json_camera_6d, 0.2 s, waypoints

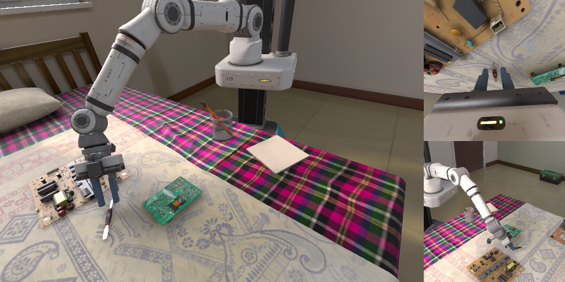R -289 165 540, 21 98 4, 96 -21 16, 28. Camera 455, -8 -80 -59
{"arm": {"position": [-0.289, 0.165, 0.540], "rotation": [-0.167, -0.008, 0.986, 0.964, -0.212, 0.162], "gripper": 0.028}}

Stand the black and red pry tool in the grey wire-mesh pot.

{"arm": {"position": [-0.288, 0.173, 0.545], "rotation": [-0.167, -0.006, 0.986, 0.965, -0.209, 0.162], "gripper": 0.000}}
